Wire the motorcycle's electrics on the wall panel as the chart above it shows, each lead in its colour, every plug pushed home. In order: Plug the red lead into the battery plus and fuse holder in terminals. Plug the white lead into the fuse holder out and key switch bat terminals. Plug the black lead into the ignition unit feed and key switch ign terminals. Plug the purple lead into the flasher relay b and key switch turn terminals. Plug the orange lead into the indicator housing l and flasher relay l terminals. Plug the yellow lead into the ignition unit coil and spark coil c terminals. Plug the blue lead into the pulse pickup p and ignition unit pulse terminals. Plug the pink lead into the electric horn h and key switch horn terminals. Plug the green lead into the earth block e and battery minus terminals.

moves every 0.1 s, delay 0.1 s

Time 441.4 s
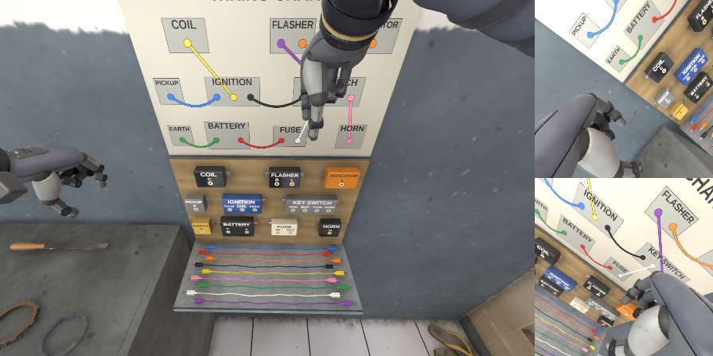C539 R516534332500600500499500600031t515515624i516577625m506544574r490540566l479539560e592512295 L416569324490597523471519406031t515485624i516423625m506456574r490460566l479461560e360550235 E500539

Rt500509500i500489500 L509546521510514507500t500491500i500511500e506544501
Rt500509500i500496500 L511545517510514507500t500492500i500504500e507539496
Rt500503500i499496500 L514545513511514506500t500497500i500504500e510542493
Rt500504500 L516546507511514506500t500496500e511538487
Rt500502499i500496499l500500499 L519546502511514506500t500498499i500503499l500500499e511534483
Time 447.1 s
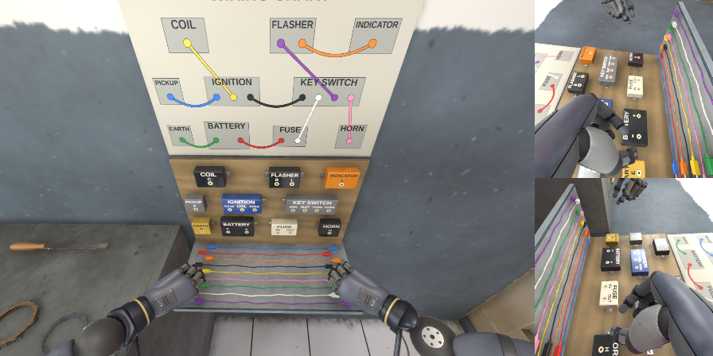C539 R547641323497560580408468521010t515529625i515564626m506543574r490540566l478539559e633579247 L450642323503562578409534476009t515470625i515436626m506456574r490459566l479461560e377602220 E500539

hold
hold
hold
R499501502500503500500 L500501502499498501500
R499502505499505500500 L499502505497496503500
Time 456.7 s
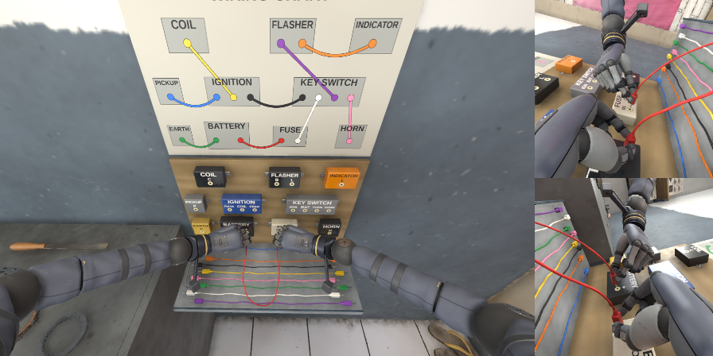C539 R508654361459566563411457488002t514535624i516558626m507545565r490543558l479541552e600605280 L480654361539567563410543509002t514465624i516442625m507455565r490457557l478459552e392590287 E500539

R500500501 L500499501
R500500503 L501499503
R501500506 L501500505t500494499r500501501
R501500507 L500500507
R501501506 L499501506
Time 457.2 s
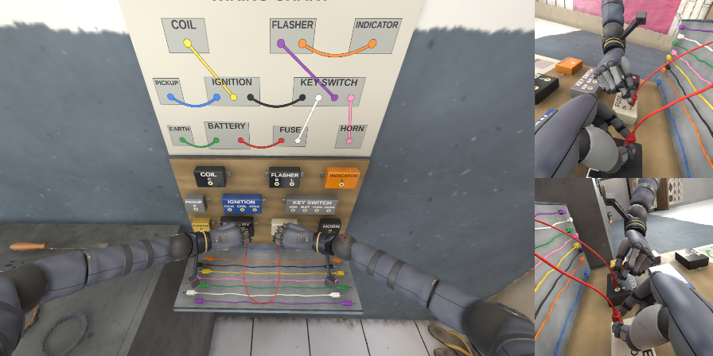C539 R509654363457565562411457484002t515535624i516558626m507545565r490543558l479541552e598607281 L480654364541567562411543512002t514465624i516442625m507455565r490458558l478459552e394589289 E500539

R500500504t499505499i501494498r500499500 L499500505t500493497i500507498
Ri501493497 Lt500491497i501509498m500500499r500499499
Rt499507498i502491497 Lt500490497i502510497r500499498l500500499
Rt499509497m500500499r500501499l500501499 Lt499490497i502512496m500500498
Rt499511496i502490497r500501498 Lt499488496i502513495
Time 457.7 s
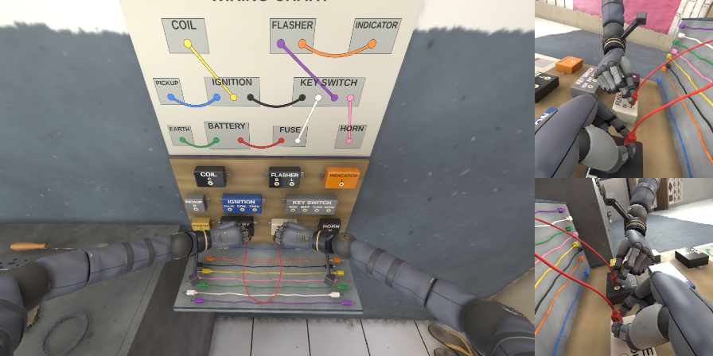C538 R509654364456565562411457483002t515535624i516557625m507545565r490542558l479541553e597607282 L480654365541567562411543512001t515464624i517442625m507455564r490457557l478459552e395588290 E500539

Rt499512496i501489496m500500498 Lt499487496i501514495
R500500503t500516494i502484493m500500499 L499501504t500483494i503517493
R500501507t501525490i504475488 L498501507t502474488i505526487m500500501
R501501510t502528487i505472486 L498501511t502472487i506528486
R501501513t502528487 L498502513t502472487m500499500
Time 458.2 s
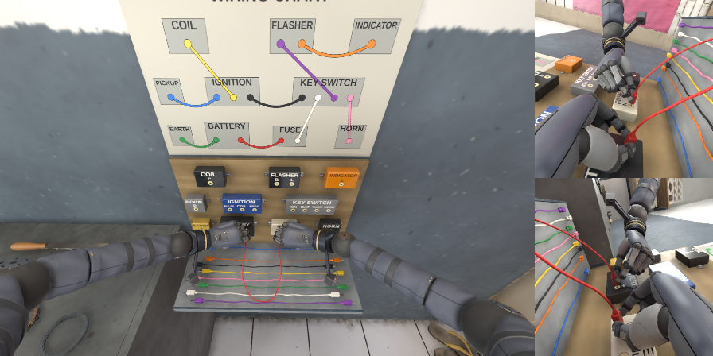C538 R509655365456565562411457484000t515536624i517557625m507545563r490543556l478542551e596607283 L479654366541567562411543512000t515463624i517443625m507455563r490457556l478459551e395588291 E500539

R501501514 L498502514i505528486
R502502516t501527488 L498502516501499500500
R502503517 L498503518
R502503517 L498504517
R502504515t502527488i504471485l500500499 L497503516t503473487
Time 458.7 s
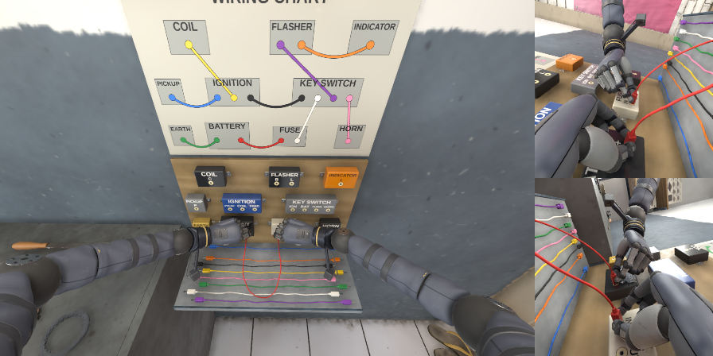C538 R509655369456565562412456483000t516537623i518558625m507545563r490543556l478542551e594607286 L479655369542566562411544513000t516462623i517442625m507454563r490457556l478459551e398589294 E500539

R503504514
hold
hold
hold
R501502505t501519493i503478491 L500502506t500481493i503522491
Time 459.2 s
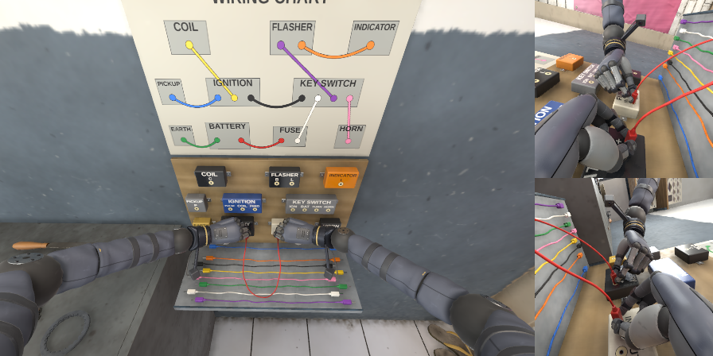C538 R509655370456565561412456483000t518538623i517558625m507545563r490543556l478542551e593607287 L479655370542566562411544513000t518461623i517441625m507454563r490457556l478459551e398589295 E500539

R499500498t500505498i501493498 L502500499t500495498i501507498
R498499497t500499500i500501500 L502499498t500501500i500499500
R499498497t500498500i500502500 L502498498t501502500i500498500
R499495495t501498500i500504500 L500495496t501502500i500496500
R501492492t501498500i500504500 L499492493500499500500t501502500i500496500
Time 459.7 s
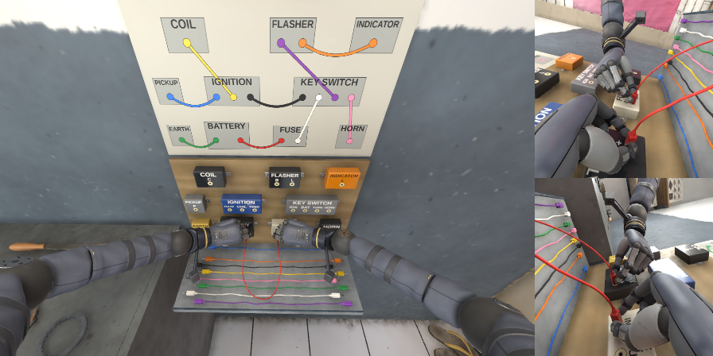C539 R509654366457565562411457484003t517534624i517560626m507545563r490543556l478542551e596606283 L479654367541566563411543512003t518465624i517440626m507454563r490457556l478459551e396588290 E500539

R502491484499503500500 L498491484499497502500t500501499i500497500
R502492474499506500500t500500499 L497492474498494505500t500500499
R502495461498510500500t498498500i499500500m500499504r500499502l500499501 L498494461498491507500t499501500m500501503r500501502l500500501
R501497451497513500500i499500500m500500506r500498506l501498505 L500497451497488509500t498502501i499500500m500501506r500502504l501501504
R500498445497514500500t498498501m500500506r500499504l501499504 L500498445496487511500t498503501r500501503l500501503
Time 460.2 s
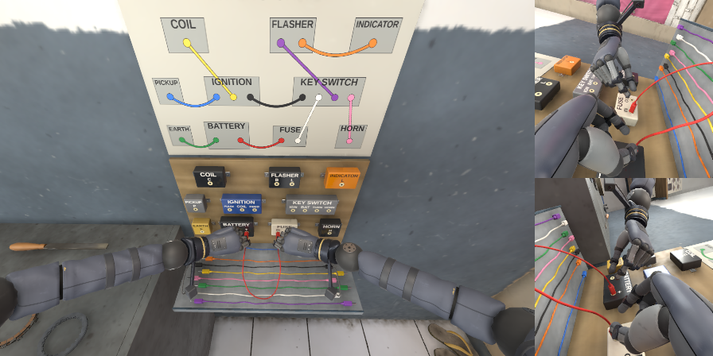C539 R510650353464567565410457495007t517532623i516564626m507544565r490542557l478541551e605603277 L478650353528571564407536501007t518467623i517436626m507455564r490458557l478459552e387588282 E500539

R500498446497514500500m500498505r500499503l501499506 L499498446496486512500t498502501r500503504l501502505
R501500450497515500500t499499501m499498504r500498504 L498499451496485512500t499502501m499500502r500501505
R503501457497516499500t499499500m499499504l500499504 L497501458496485511500m499500502l501501504
R506503469497516499500i499500500l500500502 L494502471495485509500r500499503
R510505482497517498500r500500502 L491504483494484508500m500500502
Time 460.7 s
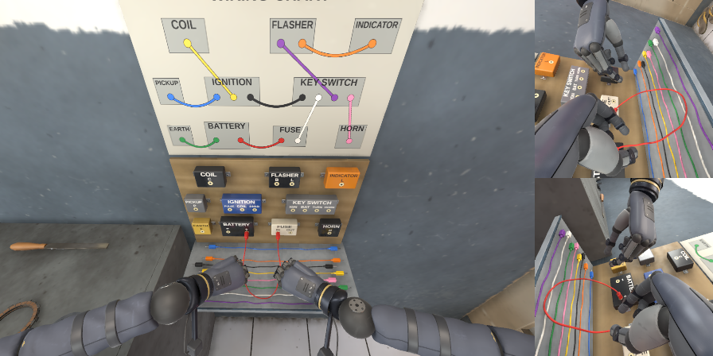C539 R512650327483571568412458522008t515530624i516564626m506543573r490539564l478539559e614602266 L476650328497579562405516474010t516471625i516436626m506456570r490460564l479461558e382603261 E500539

R512506491497517498500m500501501r500501501e496509492 L490506491494484508500m500500502r500500501l500500501
R513506495497517497500r500501501 L489507496494484508500m500500502
R513506496497517497500r500501501 L488507498494483508500m500500502
R514507496498517497500 L488507498493483507500m500500502
R514507496498517497500 L488507497493484507500
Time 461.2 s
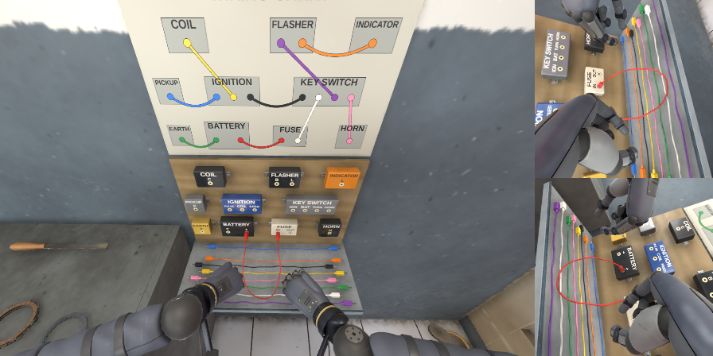C539 R519653323507575566422463551009t515530624i515564626m506543574r490540566l478539559e612607260 L469653323469582547416499446010t515471625i516436626m506456573r490460566l479461560e388610258 E500539

R513506496497518498500 L487507498493484508500e515509508
R513506497497518498500 L487507498494484508500e515508509
R514506497497517497500 L487506499494484507500
R514507497497517497500 L487507498494484507500
R515507497497518497500 L487507498494484507500
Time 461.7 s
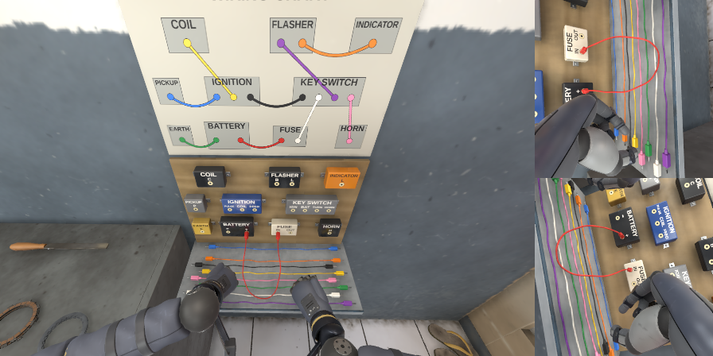C539 R528657320530578556441469574009t515530624i515564626m506543574r490540566l478539559e607614256 L461657322448582525437482425010t515471625i516436626m506456574r490460566l479461560e396615261 E500539

R516508498496518497500e486511499 L486508499496483506500
R517509500496517496500 L484509501499483504500
R519510503495517496500 L481511502502484503500
R521512503493517496500 L479512503504484502500
R522511503493517495500 L479512503505483501500
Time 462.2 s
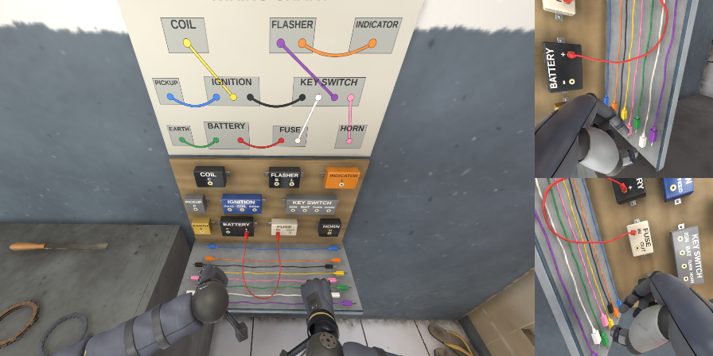C539 R538662320550579537466479592009t515530624i515564626m506543574r490540566l478539559e600620255 L451662321437577504464475410010t515471625i516436626m506456574r490460566l479461560e401619261 E500539

R521512504493517495500 L479512503506483501500
R520512506493516495500 L480512505506484501500
R519512509493515496500 L482512508507485501500
R515510515493512497500e489502513 L486511513510488501500
R511509519494509498500e489500516 L490509517512491501500
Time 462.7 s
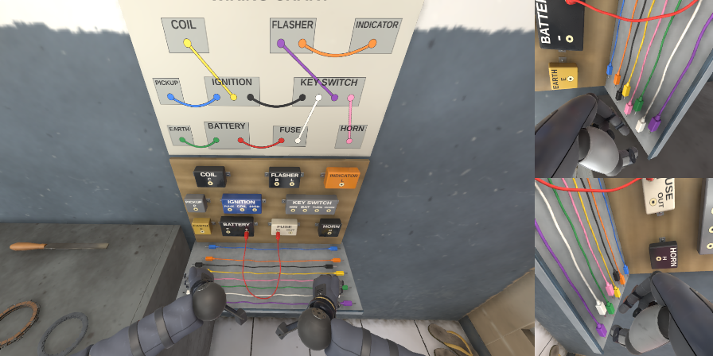C539 R549668322563577509493493600009t515530624i515564626m506543574r490540566l478539559e594623257 L441668324436577494492486401010t515471625i516436626m506456574r490460566l479461560e403621258 E500539

R506506518495506499500 L495507516510495500500
R503504513497503499500 L498504512507498500500
R501502507 L499502506504499500500
R500500502500500500500
L500500500
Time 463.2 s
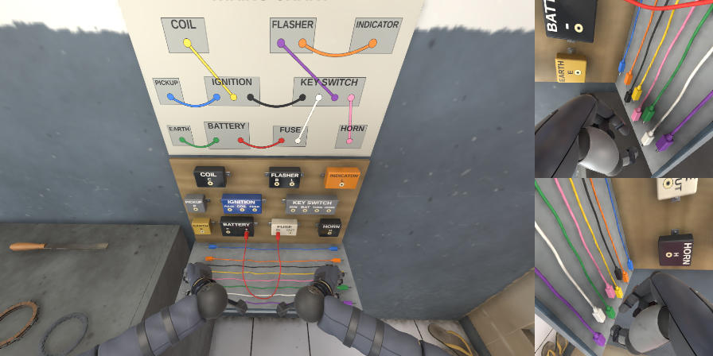C539 R552671329565576500501500600009t515530624i515564626m506543574r490540566l478539559e589623262 L439671330436577500500500400010t515471625i516436626m506456574r490460566l479461560e405622258 E500539

hold
hold
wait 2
L499500500
hold
hold
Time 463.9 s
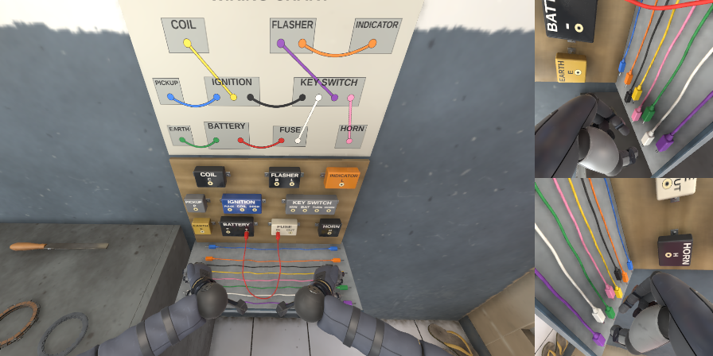C539 R552671329564576500501500600009t515530624i515564626m506543574r490540566l478539559e589623262 L439671330436577500499500400010t515471625i516436626m506456574r490460566l479461560e405622258 E500539

hold
R500505500 L500504500
R501510500500501500500 L500509500
R500515500 L500515500
R500518501500501500500 L500518500
R500517501500501500500 L501517499
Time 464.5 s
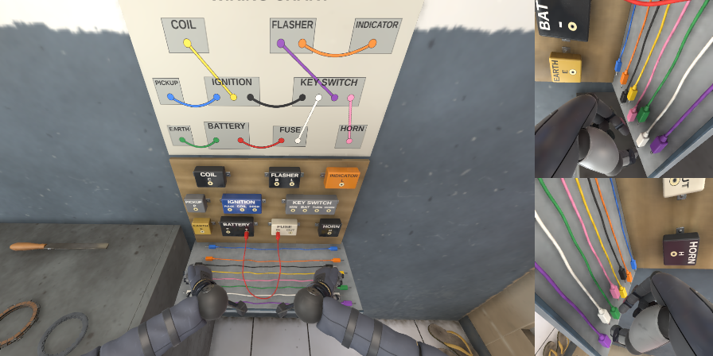C539 R552675329565576499501500600009t515530624i515564626m506543574r490540566l478539559e588624262 L439675330436577500500500400010t515471625i516436626m506456574r490460566l479461560e406623257 E500539

R500512500 L501512499e501500501
R500506500 L500506500501501500500
R500502500
Li499499500
hold
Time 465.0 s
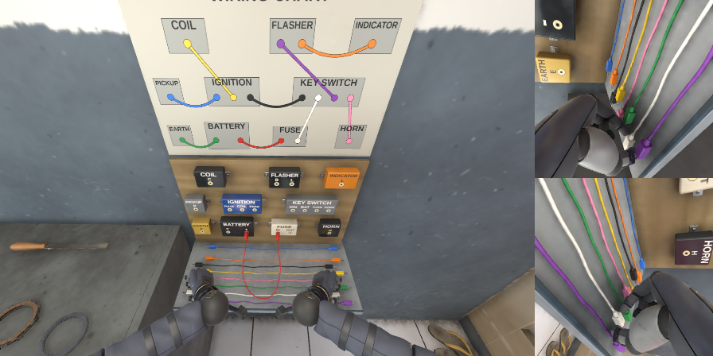C539 R552680329565576499502500600009t515530624i515564626m506543574r490540566l478539559e586625262 L439680331436577501499501400009t515471625i516437625m506456574r490460566l479461560e407624258 E500539

Rt501504500i501495499 Lt500495500i500504500
Ri501494500 Lt501494500
Lt501494500i501505500
Rt500504500i500494500 Lt501494500i501507500
Rt500504500i501493499 Lt501494500
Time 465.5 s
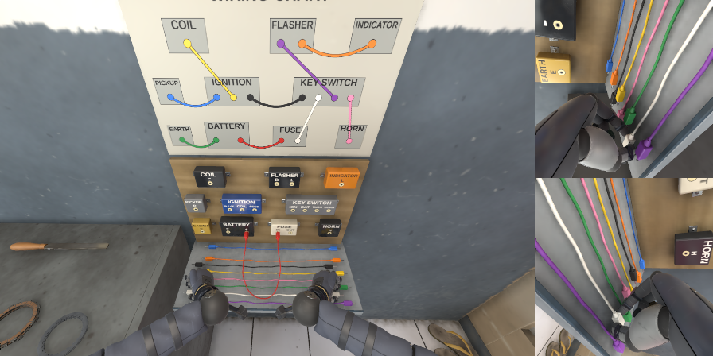C539 R552680329565576499502499600004t515533624i515560626m506544574r490540566l478539559e586625261 L439680331436577501499501400003t515466625i515439626m506456574r490460566l479461560e407623258 E500539

Rt500504500i501492499 Lt501496499i501506499
Rt500502499i501494498 Lt501494498i502508497l500500499
Rt501507497i502489496m500500498r500500498l501500499 Lt501489496i502513495m500501497r500500498l500500498
Rt501513495i503484494m500500497r500500497l501500497 Lt502485494i503517493m500500497r500500497l501500497
Rt502515495m500500497 Lm500500497
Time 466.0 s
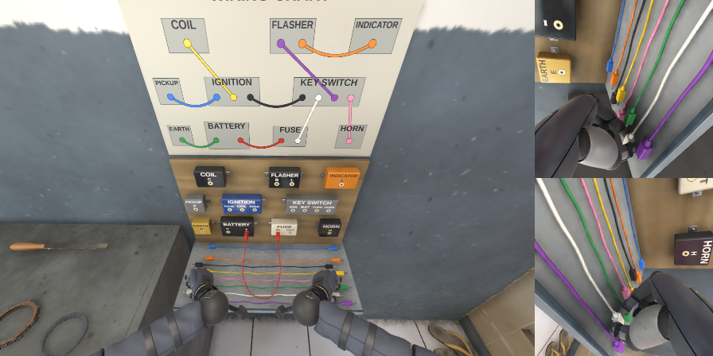C539 R552680329565576499502499600001t515534624i516557626m506544573r490540565l479539559e586625261 L439680331436577502499501400000t515463625i516441626m506456572r490460565l479461558e407623257 E500539

Rm500500497r500500497 Lm500500497r500500497l501499497
Rt501513496m500500497r500500497l501500498 Lm500500497r500500497
Rm500500497l501500498 Lm500500497l500500498
Rm500500497r500500497l500500498 Lm500500497r500500497l500500498
Rt502513496m500500497l500500498
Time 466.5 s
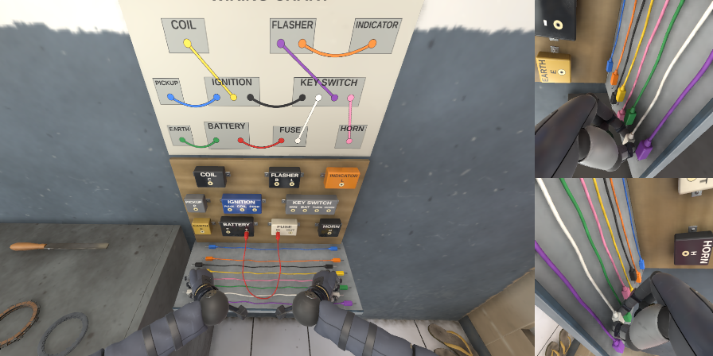C539 R552680329565576499502499600000t515535624i516557626m506544568r490540560l479540555e586625261 L439680331436577502499501400000t515463624i516442626m506456568r491460560l479461554e407623258 E500539

R500501499 Lm500500497r499499497l500499498
R500497498m500500497r500501497l500501498 L500498498
R499493496 L501493496m500500497l500499498
R498486491500498500500t502511496i502487495m500500497 L502486491500502500500t501487496i502514495r500499499
R497483484501495501500t501507498i501491497m500501498r499501499l500501499 L504483484501505499500t501492498i502509498m500499498l500499499
R496484476502491502500t501505499i501493498m500501499r499502500 L508484475502509498500t500493498i501508498m500499500r500498500
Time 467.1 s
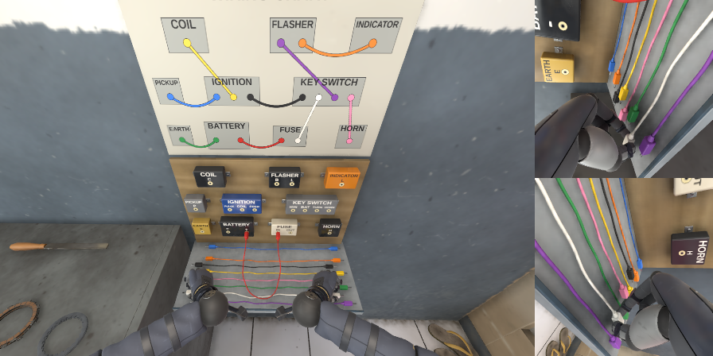C539 R551677327564576499501500600000t515535624i516557626m506544564r490541557l479541552e588625260 L439677328436577502498500400000t515463624i516442626m506456564r490459557l478459551e405623256 E500539

R494487470502487502500t501506498m500500501l500501500e525492485 L514486470503513497500t501492498m500500501l500500501
R493486474503484502500t501508498 L522488473503516496500t501490497i501510496
R492484482503482503500 L529489481504517496500t501488497i502512496m500501500r500499499l501500500
R490482491503482503500t501506498 L535490490504517496500t501487496i502513496m500500499l500499499
R489480496503482503500t501508498i501491497 L539491495504517496500t502488496i502511496e502500504
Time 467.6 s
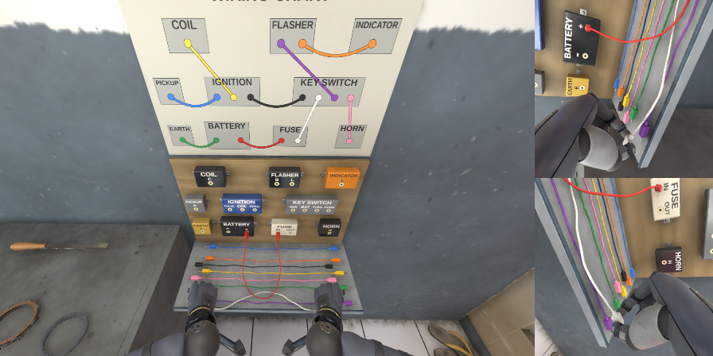C539 R548668316559579519477494597001t516535624i517557626m506544564r490543557l478542552e600620254 L449669317443580521474507404000t515464624i516442626m506455564r490457557l478459552e397621249 E500539

R489477500503482503500t501506498i501493497 L540491499504518496500t502490497i502510497
R490477501503482503500l501499501 L540491501504518496500t501493498i501508498
R489477502503482503500t501507498i501493498m500500501 L541491501503518495500t501492497i501509497m500500501r500501501l501501501
R489477502503482504500 L541490501504518495500t501493498i501509497
R489476503503482504500 L541491502504518496500t501492498e506500513
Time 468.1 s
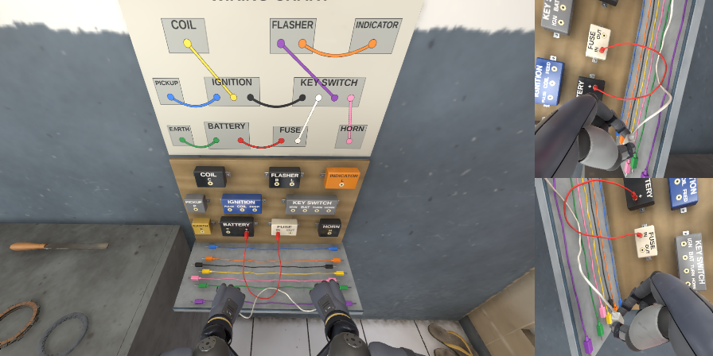C539 R542657316545580541447487584001t516534624i517557626m506544564r490543557l479541552e610612253 L471665317460581543445516418000t515464624i516441626m506455563r490457556l478458551e400621252 E500539

R490476505503482503500 L540491505504518496500t501490497i501510497e507499516
R490476509503482503500t501506498 L540492509504518495500t501491497i501508497e508499518
R489475513503482503500t501507498 L540492512504518495500t502489497i502510497e509498520
R489474516503482504500 L540492515504518495500t502488496i502511496m500500499r500499499e511496523
R490474518503482504500 L540492517503518495500t502487496i502513496l500499499
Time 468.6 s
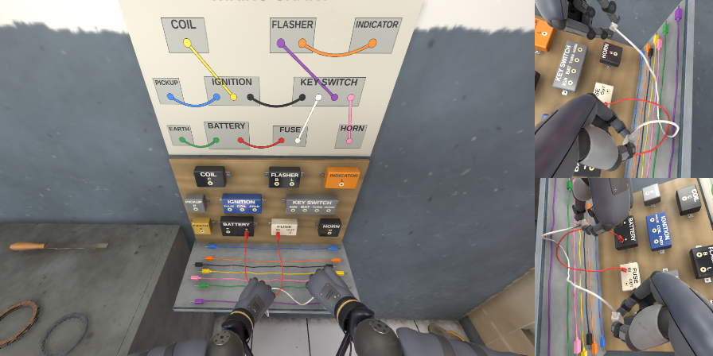C539 R535644320524579557423480561001t516535624i517557626m506544565r490543557l479541552e619600257 L493660321483579559424527441000t515464624i516442626m506455564r490458557l478459552e404621260 E500539

R491475520503482503500t501508498i501491497m500500499 L538492520503517496500t502486496i502515495
R492477523503483503500t501510497i501489496r500500499l500501499 L535493522504517496500t502485495i503516494
R495481528503484503500t501511497i501488496m500501498 L527494527504517495500i503516494
R497485534502484503500t502513496i502487495 L518496534503516495500
R499489539502484503500t502514495i503486494l500500499 L509497541503515496500
